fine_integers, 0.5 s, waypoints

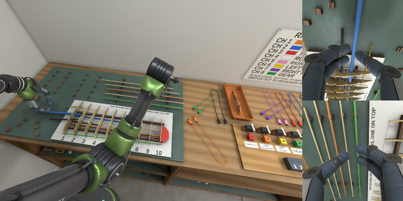R 663 -340 145, 13 3 -99, -97 -19 -13, 11, tips 0 -15 145, 12 13 146, -12 14 147. L 432 144 103, 2 -12 -99, 98 19 0, 9, tips 0 13 146, 12 -12 147, -12 -13 147. Base. Camera 218 -432 650, 60 16 -79, 31 -95 4
66345,-34042,14466,-23414,19331,-1285,1101,0,-1469,14515,1152,1333,14626,-1151,1350,14655,43217,14429,10331,19383,23476,-1186,892,0,1334,14582,1152,-1219,14663,-1151,-1316,14718,0,0,0

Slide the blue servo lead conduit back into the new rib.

66338,-34171,14422,-23402,19324,-1250,1132,0,-1478,14511,1152,1345,14621,-1151,1364,14652,43209,14309,10350,19397,23492,-1150,878,0,1287,14591,1152,-1231,14659,-1151,-1328,14714,-57,2988,-134
